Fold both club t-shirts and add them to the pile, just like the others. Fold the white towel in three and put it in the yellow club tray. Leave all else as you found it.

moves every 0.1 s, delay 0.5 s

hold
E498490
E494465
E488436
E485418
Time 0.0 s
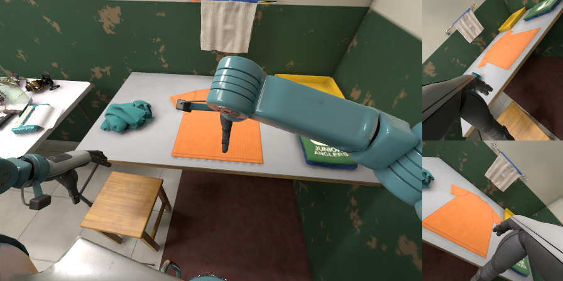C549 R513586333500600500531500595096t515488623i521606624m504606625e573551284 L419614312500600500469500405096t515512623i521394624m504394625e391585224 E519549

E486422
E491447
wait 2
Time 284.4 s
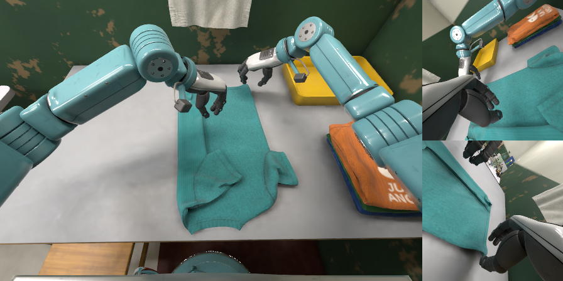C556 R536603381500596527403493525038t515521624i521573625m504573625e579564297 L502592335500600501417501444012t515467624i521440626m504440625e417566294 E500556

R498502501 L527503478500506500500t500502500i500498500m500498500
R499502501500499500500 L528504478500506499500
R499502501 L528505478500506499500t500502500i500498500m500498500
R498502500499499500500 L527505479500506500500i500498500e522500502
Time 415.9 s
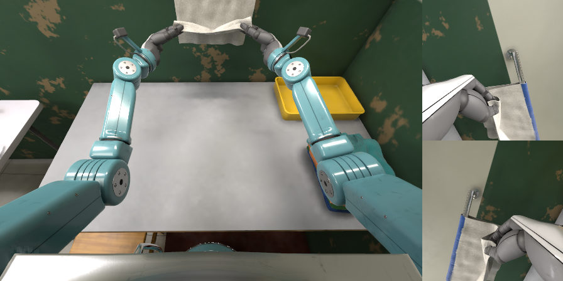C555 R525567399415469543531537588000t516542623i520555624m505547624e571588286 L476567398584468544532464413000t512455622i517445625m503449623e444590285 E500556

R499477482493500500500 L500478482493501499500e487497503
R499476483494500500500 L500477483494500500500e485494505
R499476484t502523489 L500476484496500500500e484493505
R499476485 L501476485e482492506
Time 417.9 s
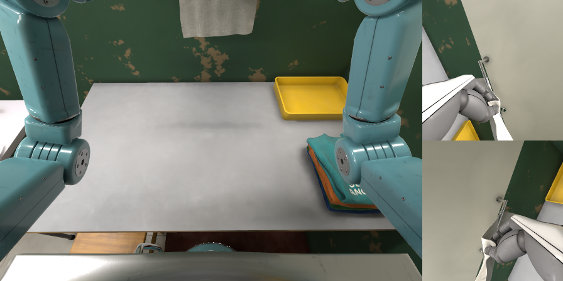C555 R524515365415479549532554578000t516542623i520555624m505547624e576575295 L477515364584478550532446422000t512455622i517445625m503448624e425576294 E500556

R500474488503500500500e504481507 L500474488503500500500
R500474487503500500500 L500475486503500500500
R500476485503500500500 L500476485503500500500
R500478484503500500500 L500477484503500500500
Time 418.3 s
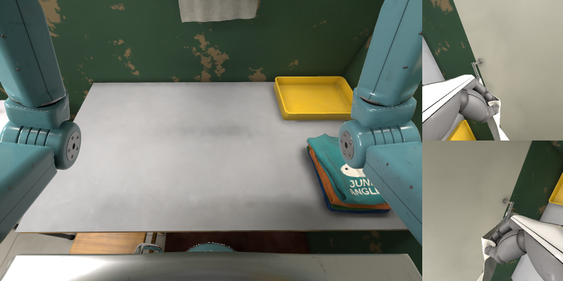C556 R524504360415477548531551580000t516542623i520555624m505547624e576570298 L477504360584476549532449420000t512455622i517445625m503448624e424570297 E500556

R500479482503500500500 L501479482502500500500
R500480480502500500500 L501481480502500500500
R499483480502500500500 L500483480502500500500
R499485481502500500500 L500485481502500500500
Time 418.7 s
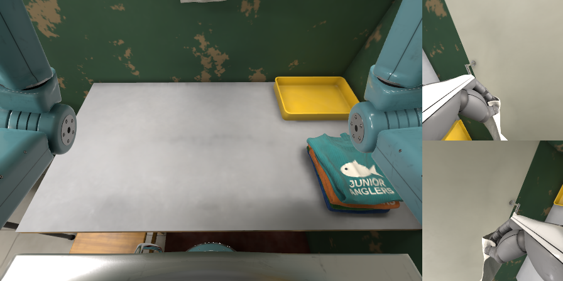C555 R524492354415475547531547582000t516542623i520555624m505547624e577560302 L477492354584474547532453418000t512455622i517445625m503448624e425561301 E500556

R499489484502500500500 L500488484502500500500
R499492487 L501491487
R500494491 L500495492
R500496494 L500497495
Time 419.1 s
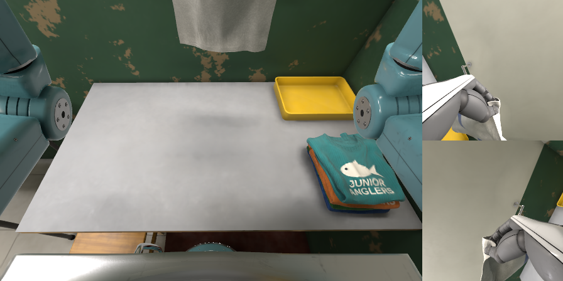C556 R524484347415473546532545584000t516542623i520555624m505547624e576555304 L477484347584472547532455416000t512455622i517445625m503448624e426556303 E500556

L500498497
hold
hold
hold
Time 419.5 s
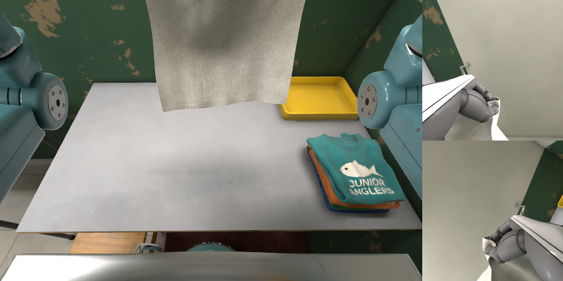C555 R524478339415472545532542585000t516542623i520555624m505547624e575550305 L477478339584471546532457415000t512455622i517445625m503448624e427551305 E500556

L500500501501500500500
hold
hold
hold
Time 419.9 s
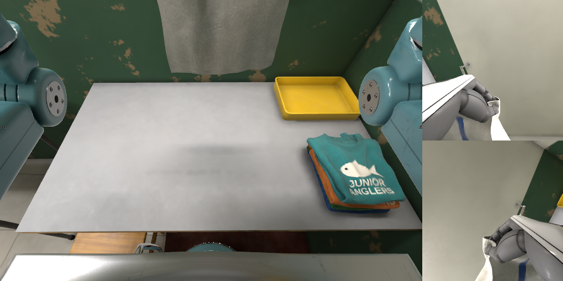C555 R524478338415472545532543585000t516542623i520555624m505547624e575549306 L477478338584471546532457415000t512455622i517445625m503448624e427550305 E500556

hold
hold
hold
hold
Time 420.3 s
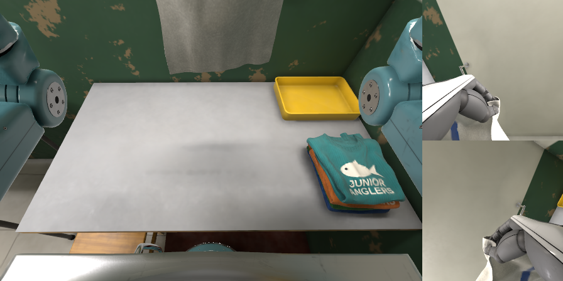C555 R524478338415472545532543585000t516542623i520555624m505547624e575549306 L477478338584471546532458415000t512455622i517445625m503448624e427550305 E500556

hold
hold
hold
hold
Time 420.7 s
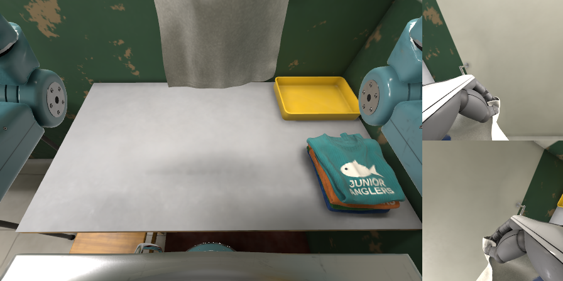C555 R524478338415472545532543585000t516542623i520555624m505547624e575549306 L477478338584471546532458415000t512455622i517445625m503448624e427550305 E500556

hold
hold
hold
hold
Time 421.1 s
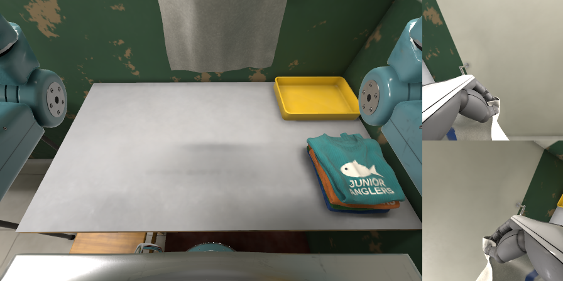C555 R524478338415472545532543585000t516542623i520555624m505547624e575549306 L477478338584471546532458415000t512455622i517445625m503448624e427550305 E500556

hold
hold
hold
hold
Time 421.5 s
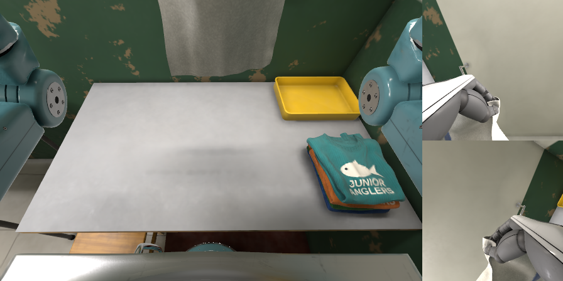C555 R524478338415472545532543585000t516542623i520555624m505547624e575549306 L477478338584471546532458415000t512455622i517445625m503448624e427550305 E500556

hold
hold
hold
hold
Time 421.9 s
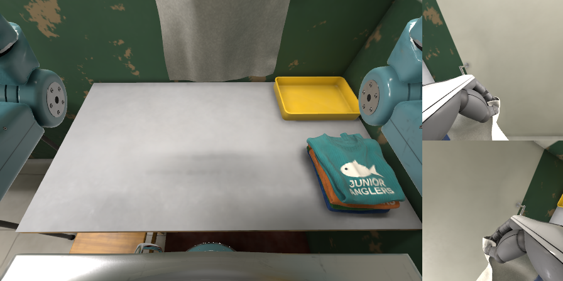C555 R524478338415472545532543585000t516542623i520555624m505547624e575549306 L477478338584471546532458415000t512455622i517445625m503448624e427550305 E500556

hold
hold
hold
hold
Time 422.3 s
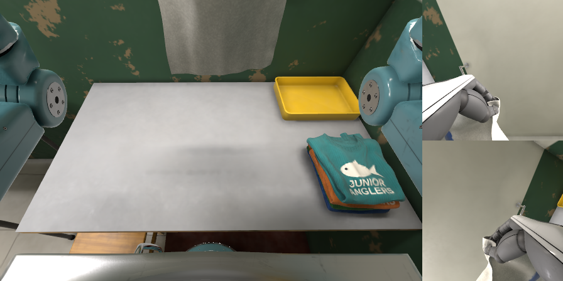C555 R524478338415472545532543585000t516542623i520555624m505547624e575549306 L477478338584471546532458415000t512455622i517445625m503448624e427550305 E500556

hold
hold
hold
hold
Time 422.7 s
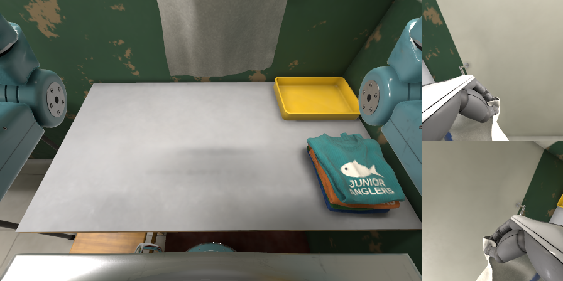C555 R524478338415472545532543585000t516542623i520555624m505547624e575549306 L477478338584471546532458415000t512455622i517445625m503448624e427550305 E500556

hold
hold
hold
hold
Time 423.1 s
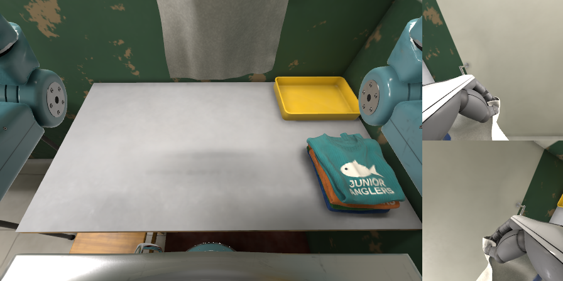C555 R524478338415472545532543585000t516542623i520555624m505547624e575549306 L477478338584471546532458415000t512455622i517445625m503448624e427550305 E500556

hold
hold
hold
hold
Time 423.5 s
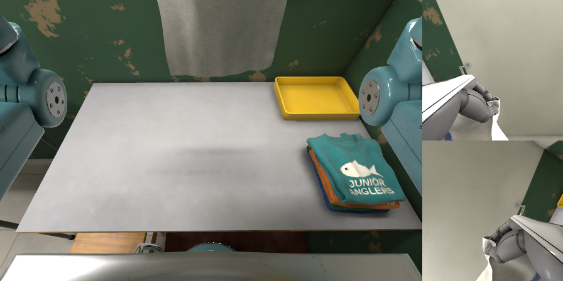C555 R524478338415472545532543585000t516542623i520555624m505547624e575549306 L477478338584471546532458415000t512455622i517445625m503448624e427550305 E500556

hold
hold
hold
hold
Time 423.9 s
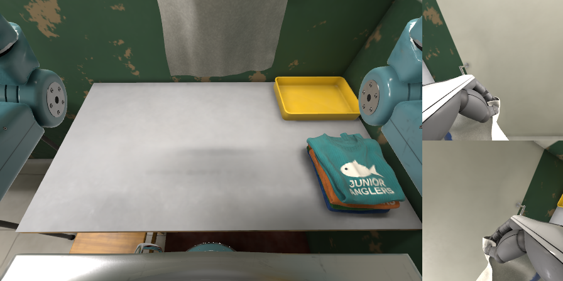C555 R524478338415472545532543585000t516542623i520555624m505547624e575549306 L477478338584471546532458415000t512455622i517445625m503448624e427550305 E500556

R500500501 L500501501499500500500
R500501502 L500502502
R500503504499500500500 L500503504498500500500
R500505507497500500500 L500504506498500500500
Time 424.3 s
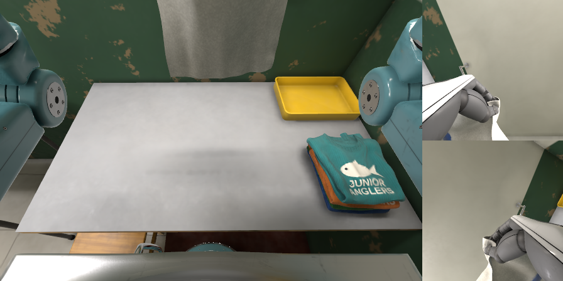C555 R524478338415472545532543585000t516542623i520555624m505547624e575549306 L477478338584471546532458415000t512455622i517445625m503448624e427550305 E500556

R500507510496500500500 L500506509497500500500e497501499
R500508512496500500500 L500508512496500500500
R500509514495500500500 L500510514494500500500
R500511515493500500500 L501511515493500500500
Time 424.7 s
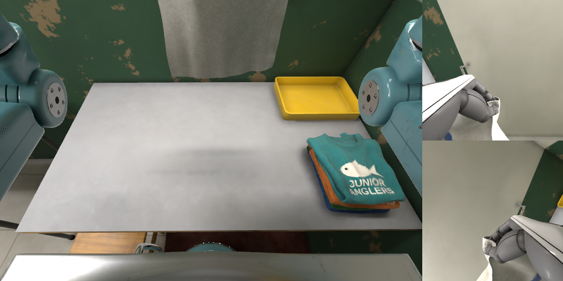C555 R524478339415472545532543585000t516542623i520555624m505547624e575549306 L477478339584471546532457415000t512455622i517445625m503448624e427550305 E500556

R500514517492500500500e502503499 L501513518493500500500
R500515520492500500500 L501516520492500500500
R500517522492500500500 L501518522491500500500
R500518522491500500500 L500518522491500500500e495501499
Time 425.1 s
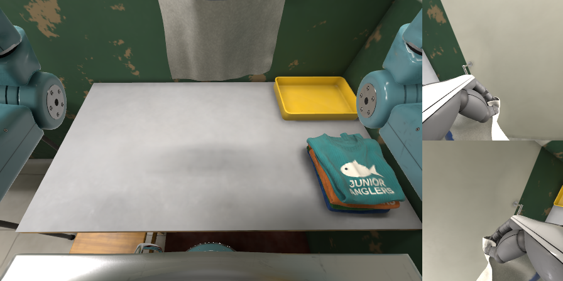C555 R524481343415475547531547582000t516542623i520555624m505547624e575551305 L477481343584474547532453418000t512455622i517445625m503448624e426551305 E500556

R500519522490500500500 L500519522491500500500e493500499
R500520521490500500500 L499519521491500501500
R500520521491501498500 L501520521491500502500
R500520521492501496500 L501520521491499504500
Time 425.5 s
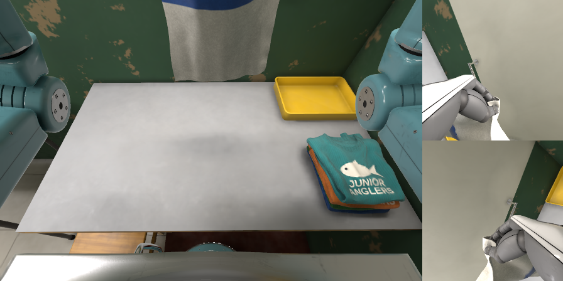C555 R524488353415481549531558575000t516542623i520555624m505547624e575553305 L478489353584480550531442425000t512455622i517445625m503448624e427553304 E500556

R500520521493501493500 L500520521492499507500e495493500
R499521522493502491500 L500521521493498509500e494491501
R500521522493502491500 L500521522493498509500
R500522522493502491500 L500522522493499509500
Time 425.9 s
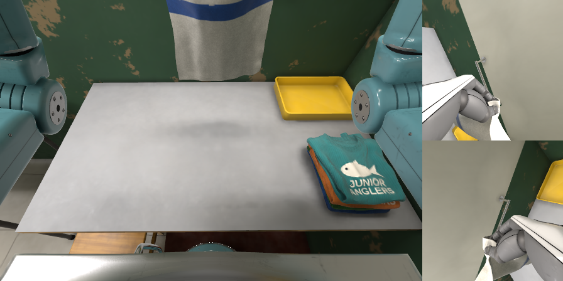C555 R524496361415488551531567567000t516542623i520555624m505547624e574553305 L478496361584487552532434432000t512455622i517445625m503448624e425553304 E500556

R500521521493502491500e506487501 L501522522493499509500
R499522521493502491500e508487500 L501523521493498509500
R500523520493501492500e502490501 L500522519493498509500
R500525518493501492500 L500523518493498509500
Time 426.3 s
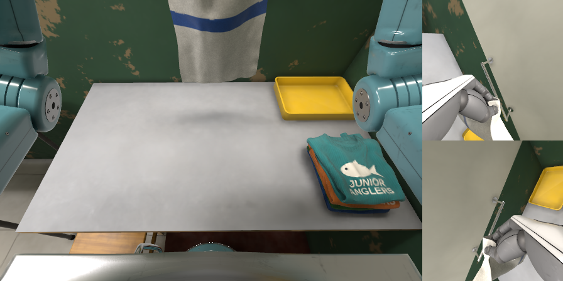C555 R523505371416503554540570559000t516542623i520555624m505547624e574552305 L478506370584502554540430441000t511455622i517445625m503448624e424551304 E500556

R499524516494502491500 L501524516493498509500
R499524514494502491500 L501524514493499509500e503491502
R499524510493501491500e498492501 L500525511493499509500e498490501
R499525508493501491500e502492500 L499526508494498508500e499494500
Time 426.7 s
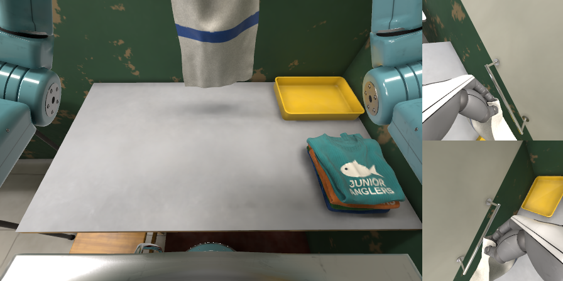C555 R523516380418519554550570551000t516542623i520555624m505546624e575548306 L478516380582519555550431449000t511455622i517445625m503448624e426548305 E500556

R500527506496500494500e503501499 L500528506496500506500
R501530505498499496500 L501530504497502504500
R501531504498498497500 L500531503498502503500
R500530502498497497500 L500529502499502503500
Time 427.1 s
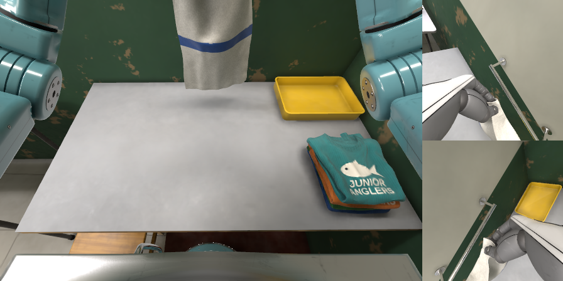C555 R523527386423535553560567543000t516542623i520555624m505546623e573545307 L478527386577535553561433457000t511455622i517445625m503448624e428545306 E500556

R500527498498497497500 L500527499498503503500
R500524494499498497500 L500524494498503503500
R500522487499498497500 L500522487498502503500
R499520481498497497500 L500520482498502503500
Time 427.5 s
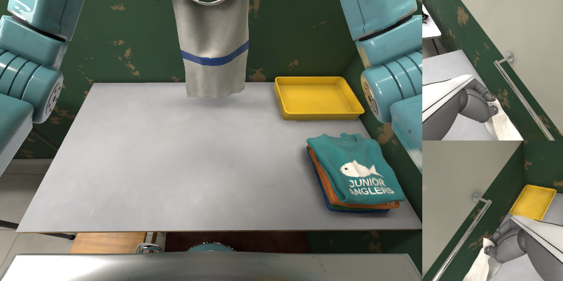C555 R523540389426545550566564540000t516542623i520555624m505546623e574546306 L478540389574545550566436460000t511455622i517445625m503448624e428546306 E500556

R500512486 L500512486
hold
hold
hold
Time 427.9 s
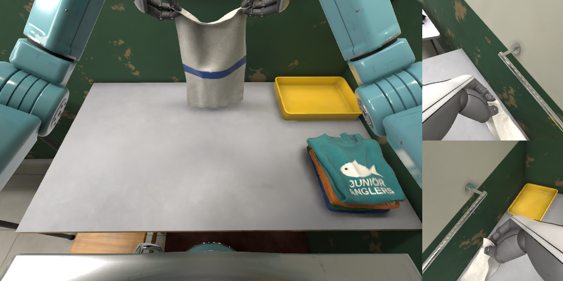C556 R523551387426549547567562541000t516542623i520555624m505546623e575552305 L478551387574549546567438459000t511455622i517445625m503448624e426552304 E500556

hold
hold
hold
R500508487499499498500 L500508487499501502500
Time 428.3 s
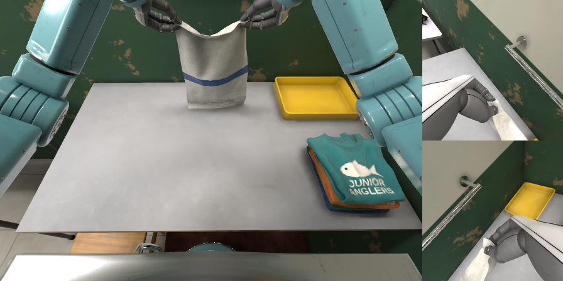C555 R523556383426551544567561541000t516542623i520555624m505546623e578557303 L478556383573551545568439459000t511455622i517445625m503448624e424557303 E500556

R500517475498498497500e513513493 L500516474498503503500
R500520472497498496500 L499520471497503503500e486515491
R500519474497497497500 L499520475497503503500
R500520476497497497500 L500520477497503503500
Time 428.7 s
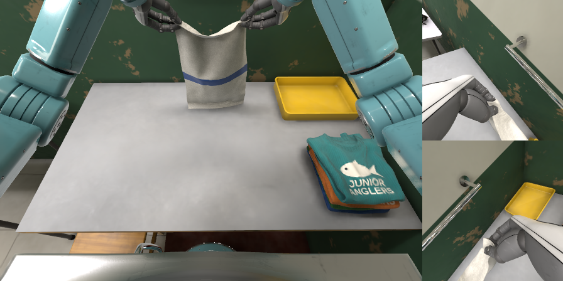C555 R523556383426551544567561541000t516542623i520555624m505546623e578557303 L478556383573551545568439459000t511455622i517445625m503448624e424557303 E500556

R501521477497497497500 L501520477497503503500
R500519478497497497500 L500519477497503503500
R500519478497497497500 L499519477497503503500
R500519477497496497500 L500519477497503503500
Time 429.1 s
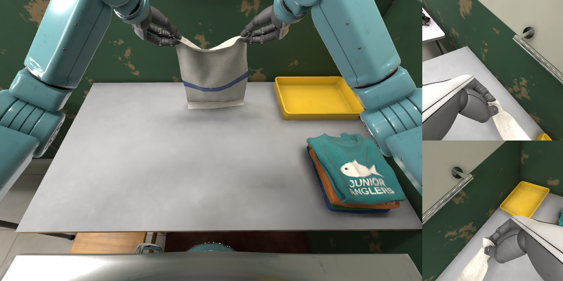C555 R523562373428555541569560541000t516542623i520555624m505546623e582561301 L478562373573555541569440459000t511455622i517445625m503448624e420562300 E500556

R500519477497496498500 L500519477497503503500
R500519477497497498500 L500519477497504503500
R499519477497497497500 L500519477497504503500
R499519477497497497500 L500519477497503503500e491508491
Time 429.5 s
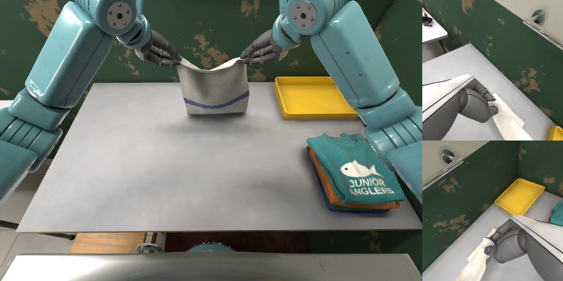C555 R523571363428560536570558542000t517542623i520555624m505546623e586567297 L478571363572560536569442458000t511455622i517445625m503448624e416568296 E500556

R500519477497497497500e509508491 L500519477497503502500
R500519477497497497500e509507490 L500519478497503502500
R500518477497497498500 L500519477497503502500
R500519477497497498500 L500518477497503503500
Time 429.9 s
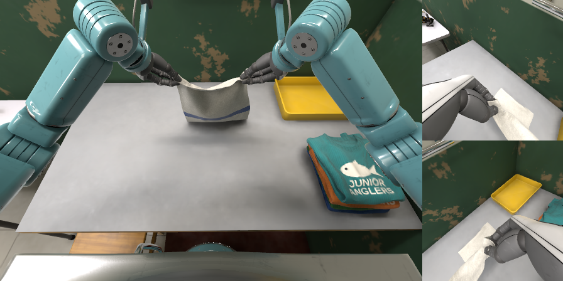C555 R523579353429564530570557543000t517542623i520555624m505546623e589573292 L478579352571564530570443457000t511455622i517445625m503448624e413573292 E500556

R500520477497497498500 L500519477497503503500
R500519478497497498500 L500519478497503502500
R500518478497497498500 L500519478497503502500
R500519477497497498500 L500519477497503502500
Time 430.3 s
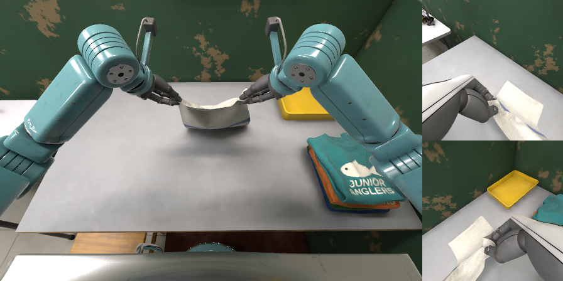C556 R523587342431568524570556544000t517542623i520555624m505546623e592577288 L478587342570568525570444456000t511455622i517446625m503448624e410577287 E500556

R500520477497497498500 L500519477497503502500
R500519477497497498500 L500519477497502502500
R499518478497498498500e506505490 L500519477497502502500
R500518479497498498500 L500518478497503502500
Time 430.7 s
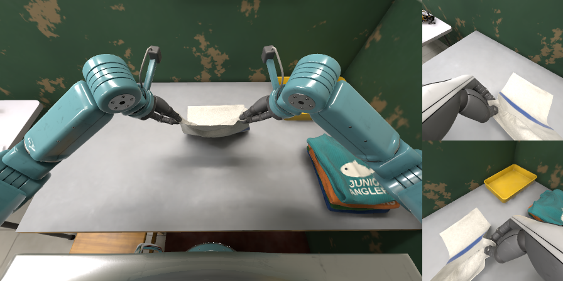C556 R524596332432571518570556545000t517542623i520555624m505546623e595581283 L478596332568571519570445456000t511455622i517446625m503448624e407581282 E500556

R500517480497497498500 L500516480497503501500e494503491
R500515482497497498500 L500515482497502501500
R500513484 L500513485497502501500
R500511487498499499500 L500511487498502502500
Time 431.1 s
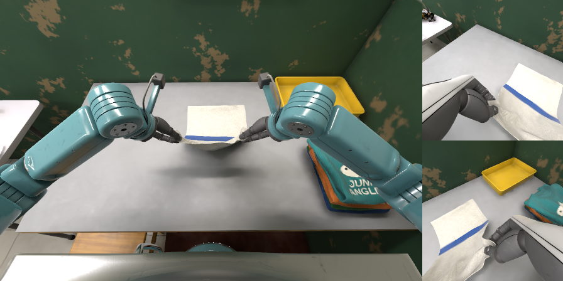C555 R524604322433573513570556545000t517542623i520555624m505546623e597585277 L478604322566573514570445455000t511455622i517446625m503448624e405585276 E500556

R500509488498499499500 L500509488
R500507491499499499500 L500508490499501501500
R500506493499499499500 L500506493
R500504495 L500504496499501500500
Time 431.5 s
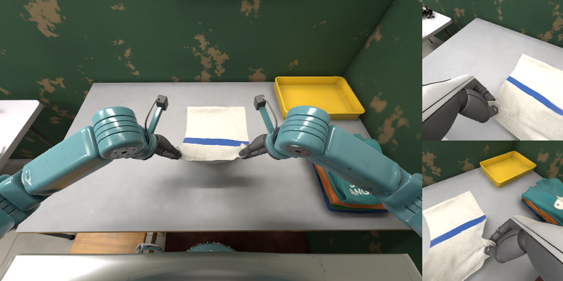C556 R524611314435575508570556545000t517542623i520555624m505546623e599587273 L478611313565575508570444455000t511455622i517446625m503448624e402587272 E500556

R500502497 L500503497
hold
L500500500
hold
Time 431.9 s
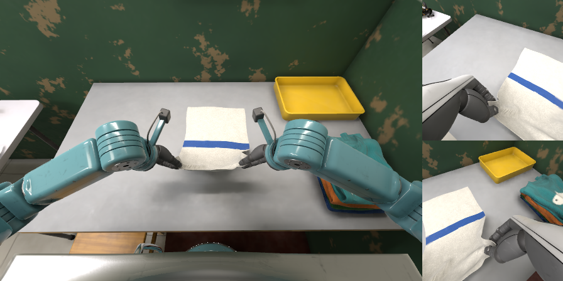C555 R524615309436576505570556545000t517542623i520555624m505546623e600588270 L478615309564576506570445455000t511455622i517446625m503448624e402589269 E500556

hold
hold
hold
hold
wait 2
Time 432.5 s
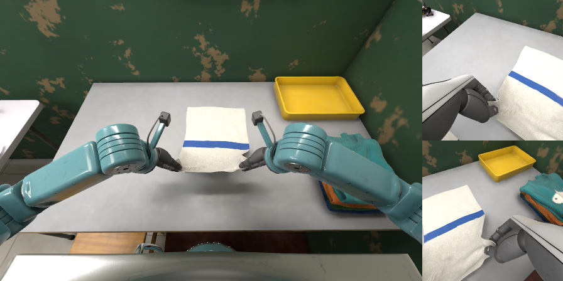C555 R524616308436577505570556545000t517542623i520555624m505546623e600589269 L478616308564576505570444455000t511455622i517446625m503448624e401589268 E500556

hold
hold
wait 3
R500503498 L500502499499500500500
R500506496 L500505497
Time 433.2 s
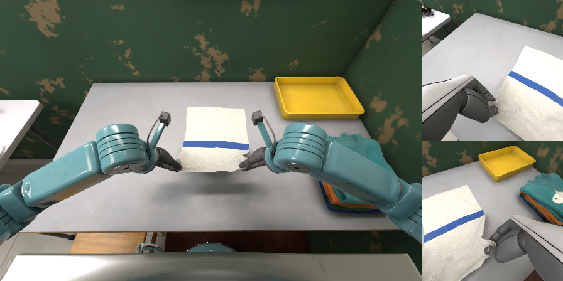C555 R524616308436577505570556545000t517542623i520555624m505546623e600589269 L478616308564576505570444455000t511455622i517446625m503448624e401589268 E500556

R501511494499500500500 L500511496498500500500
R501515493498500500500 L499515496498499500500
R502518493497500500500 L499517496497499501500
R502517494496500500500 L500516497496499500500
R502512497496501500500 L501511499496498500500
R501505501495503500500 L500505502495497500500
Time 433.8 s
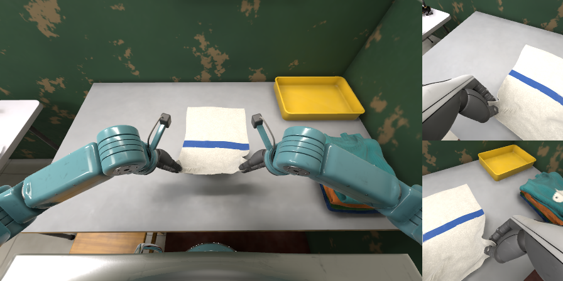C556 R524617307436577505570556545000t517542623i520555624m505546623e601589268 L478617307564576504569444455000t511455622i517446625m503448624e401589267 E500556

R501499508494505499500 L500500508494495501500
R501496514494507499500e492497514 L500496514494494501500
R501495519494507499500 L501494519494493501500
R502495521494507499500 L501495522494492501500e513496518
